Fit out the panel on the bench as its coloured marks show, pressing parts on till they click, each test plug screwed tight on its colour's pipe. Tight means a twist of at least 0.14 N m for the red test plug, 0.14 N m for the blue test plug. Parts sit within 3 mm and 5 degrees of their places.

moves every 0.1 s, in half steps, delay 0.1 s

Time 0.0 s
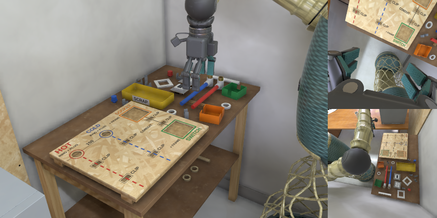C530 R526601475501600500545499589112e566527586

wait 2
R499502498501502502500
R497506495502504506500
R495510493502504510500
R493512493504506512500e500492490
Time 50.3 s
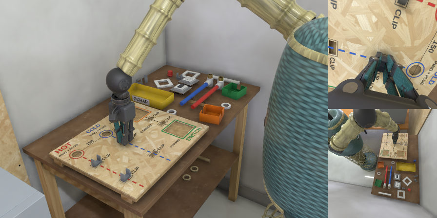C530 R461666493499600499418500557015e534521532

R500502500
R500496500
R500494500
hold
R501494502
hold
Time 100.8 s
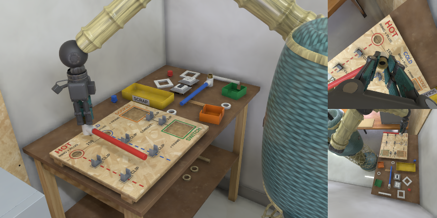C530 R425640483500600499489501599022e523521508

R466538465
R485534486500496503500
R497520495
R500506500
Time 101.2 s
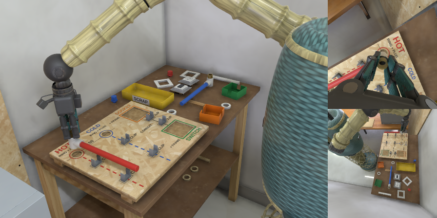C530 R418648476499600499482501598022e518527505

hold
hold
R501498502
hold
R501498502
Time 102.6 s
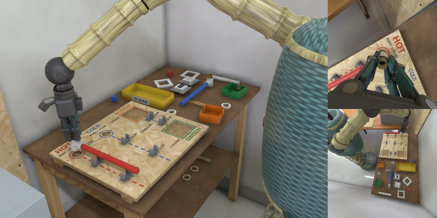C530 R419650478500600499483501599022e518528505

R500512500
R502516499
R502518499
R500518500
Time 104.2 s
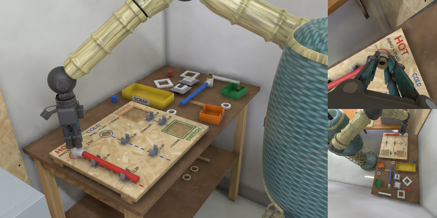C530 R419657477499600499484501599022e515533505

R501546502
hold
hold
R501526502
R501510502
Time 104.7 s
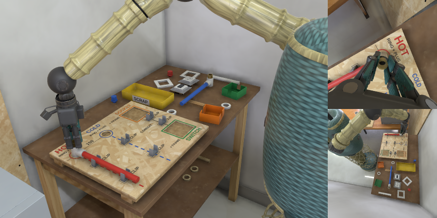C530 R419657477499600499484501599022e515533505

R501500502
R501494502
R501492502
R501492502500500500500
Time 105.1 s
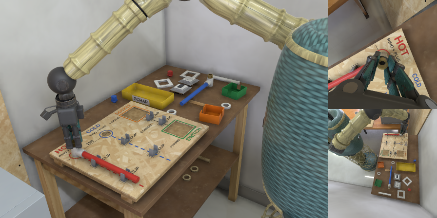C530 R419657477499600499484501599022e516532505

hold
hold
R501492502500500500513
hold
hold
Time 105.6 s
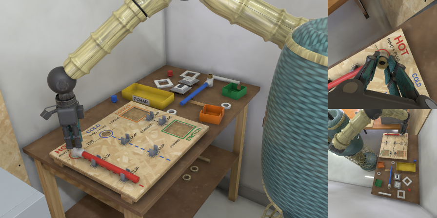C530 R419657478499600499484501599032e516532505

hold
R499500498
R502480499
R506456505500502500500
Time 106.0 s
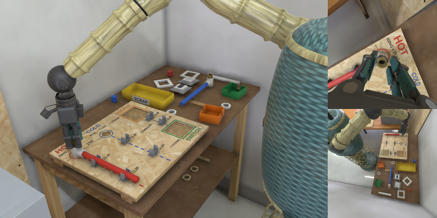C530 R419656478499600499484501599035e516532505

R519436521500506500500
R535430539500510500506e542442529
R554444560500516500500e553438541
R567468575499522498500e554444542
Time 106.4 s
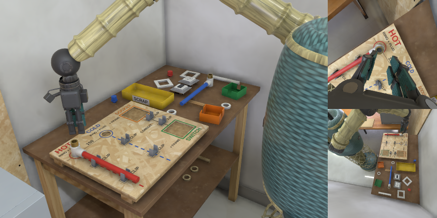C530 R424642484499600499489501599041e522522508

R574488580499524498500e553452544
R571498580502524499500e550458543
R574500580502524499500e548462540
R575500582500524497500
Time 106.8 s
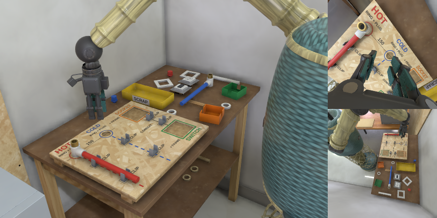C530 R440640501499600499507501600041e534511518

R576500583499524498500
R573500583499524498500
R573500583500524497500
R573500579502524499500
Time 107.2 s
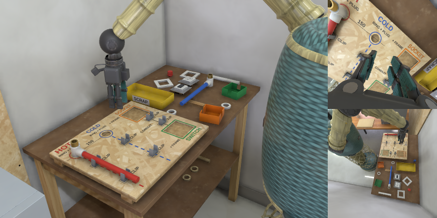C530 R456640519499600499525502597041e545503526

R574498580502524499500e553476534
R574498580502524499500
R575500582499524498500
R574500580499524498500
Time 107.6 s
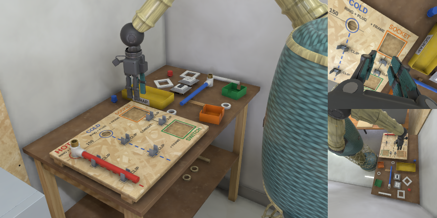C530 R472640537499600499542501591041e556498533

R571498580502524499500
R574498580502524499500e548484527
R573500579502524499500e550488533
R573500583502524499500e551490530
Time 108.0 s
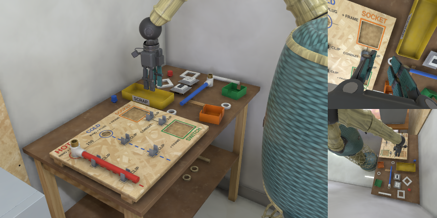C530 R488640554499600499558501582041e568494540

R574500580500524497500
R573498579502524499500
R574498580502524499500
R574500580500524500500
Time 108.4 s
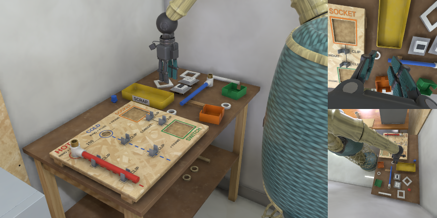C530 R503640572499600500572501570041e579492547

R574500580500524500500e551500530
R574500580502524499500e548500527
R574498580502524499500
R574498580502524499500
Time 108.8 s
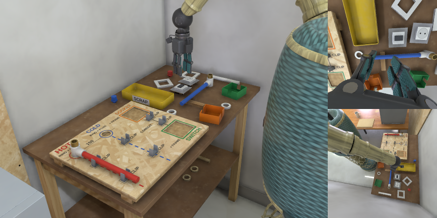C530 R520640590499600499583501555041e590492553

R574498580502524499500
R574500580500524497500
R572498581502524499500e543510526
R573500579502522499500e546512527
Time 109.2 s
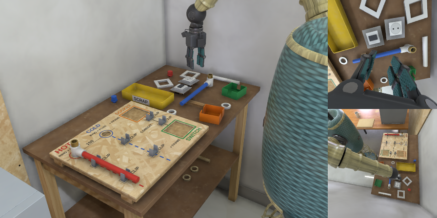C530 R537640610500600500593501537041e603494560

R573508579502522499500
R567522575502522499500
R554544560502520499500
R540562543502514499500
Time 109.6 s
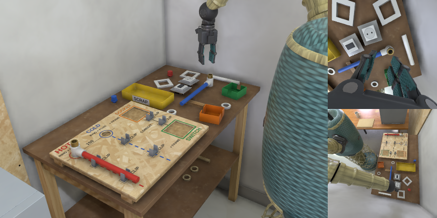C530 R550643624500600500597500523041e609497565

R520558525
R510544510500502500500
R503522500
R500506497
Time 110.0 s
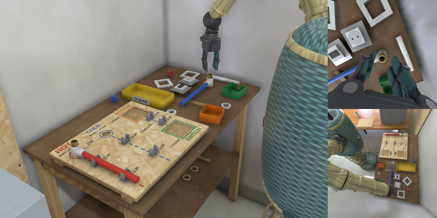C530 R555655629500600499598500519041e607504572

R498498497
hold
hold
hold
R498498497
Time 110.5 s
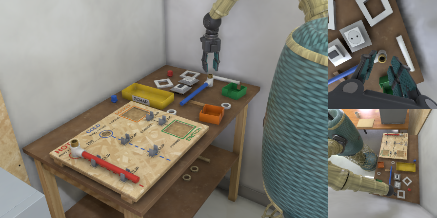C530 R555655629500600500598500519041e607504572

R498498494
hold
hold
R500500500
hold
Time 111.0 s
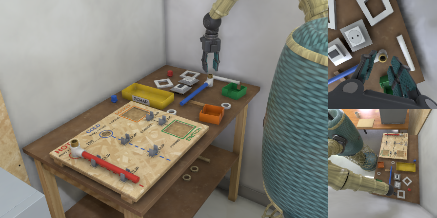C530 R555655628500600500598500519041e607504572

R499506498
R502516499e496510508
R502528499502502499500e492516513
R500538500e489522515
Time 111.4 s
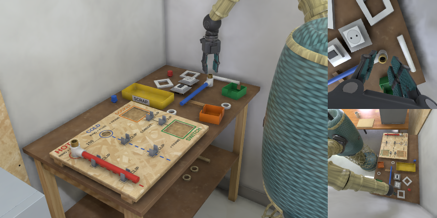C530 R555658628500600500598500519041e606505572

R499538498e486522515
R499528498e489518512
R500516497e493510507
Re498504504
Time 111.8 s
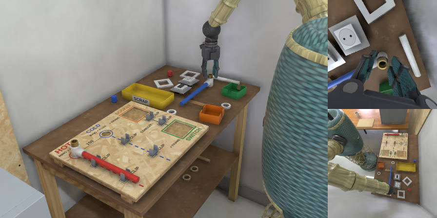C530 R555665628501600500598499518041e604510575

hold
hold
R500500500500500500460
hold
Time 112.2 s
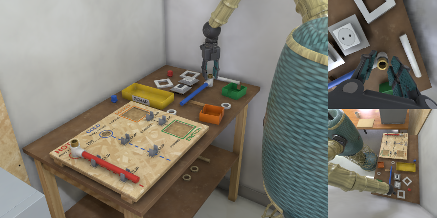C530 R555665628500600500598500518035e603510576

hold
hold
hold
hold
R499476498
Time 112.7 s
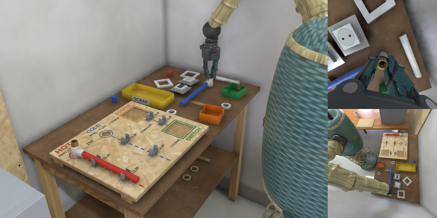C530 R555665628500600500598500518022e603510576

R498452497
R493422490500498500500
R487406482498494501500
R467410464498488501500
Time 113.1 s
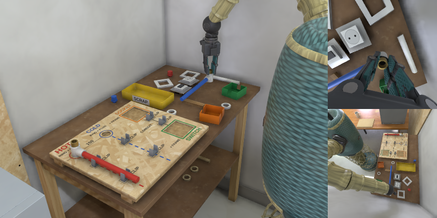C530 R554654627500600501598500519022e608501569

R448432446499480498500
R432462431499474498500e479474466
R426484423500472500500e475486476
R424494419498470501500
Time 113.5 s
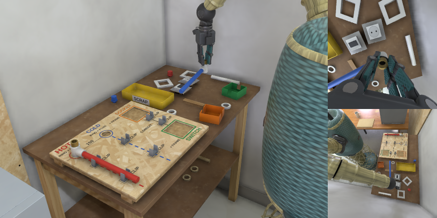C530 R544642617501600500595499532022e605495563

R424498419498470501500
R422498420498470501500
R420500417498470501500
R421500419498470501500e458502486
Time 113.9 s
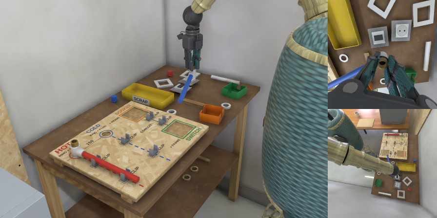C530 R528641600501600501585499553022e596493557

R421498419498470501500e459504487
R422498420498470501500e460506484
R424500419498470501500
R424498419498470501500
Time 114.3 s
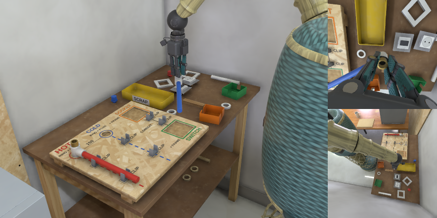C530 R511641582500600501571499571022e586494552

R422498420498470501500
R422500420498470501500
R422500420498472501500e454514486
R424498419498472501500
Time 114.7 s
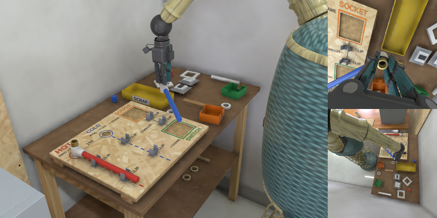C530 R492641563500600500551500586022e572496546

R424498419498470501500
R424500419498470501500
R422500420498470501500
R424498419498470501500e450526481
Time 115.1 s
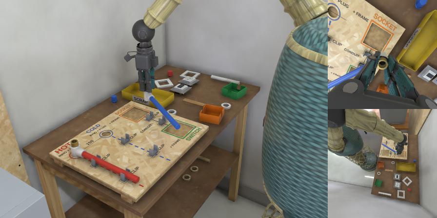C530 R477641547500600500533500594022e563498541

R425498421498470501500e450528481
R425500421498470501500e448530478
R424500419500470500500e446532475
R422502418500470500500e444534473
